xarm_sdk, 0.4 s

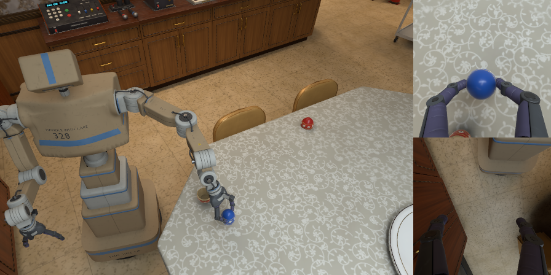R 432 -201 -3, 0 0 -100, 0 100 0, 126, tips 0 -74 146, 0 74 147. L 534 601 103, 31 32 -90, 71 -70 0, 48, tips 0 31 145, 0 -34 146. Base. Camera 1106 401 1191, -69 14 -71, 21 98 -1
right.set_servo_cartesian([432.0, -201.1, -3.1, -180.0, -0.1, 180.0])
right.set_gripper_position(850)
right.move_thumb(0.0, -74.4, 146.1)
right.move_index(0.0, 73.7, 146.7)
left.set_servo_cartesian([534.3, 600.9, 103.0, -179.8, -26.1, 45.4])
left.set_gripper_position(326)
left.move_thumb(0.0, 31.1, 145.4)
left.move_index(0.0, -33.9, 145.6)
base.move(0.0, 0.0, 0.0)

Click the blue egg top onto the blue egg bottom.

right.set_servo_cartesian([431.8, -201.3, -3.5, -180.0, -0.1, 180.0])
right.move_index(0.0, 73.6, 146.8)
left.set_servo_cartesian([458.2, 587.1, 127.8, -179.9, -26.1, 53.5])
left.set_gripper_position(226)
left.move_thumb(0.0, 7.0, 137.9)
left.move_index(0.0, 2.7, 133.3)
base.move(0.0, -0.1, 0.0)
